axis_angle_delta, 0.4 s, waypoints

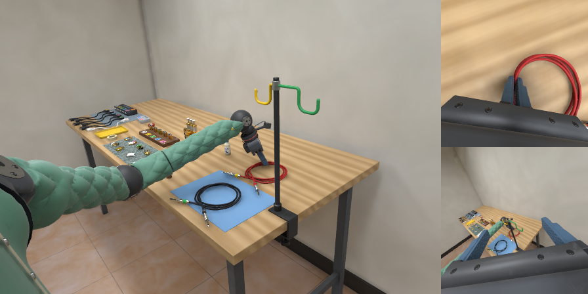R 604 14 627, 58 78 -22, 80 -59 0, 110. L 921 644 15, 37 -20 -91, -47 -88 0, 6. Camera 228 -291 576, 43 82 -38, 87 -49 -8

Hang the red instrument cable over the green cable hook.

right position: 0.0 0.0 0.0
left position: 0.0 -0.4 1.4; rotation: 0.61 -0.47 0.64 0.2; gripper: 0.0
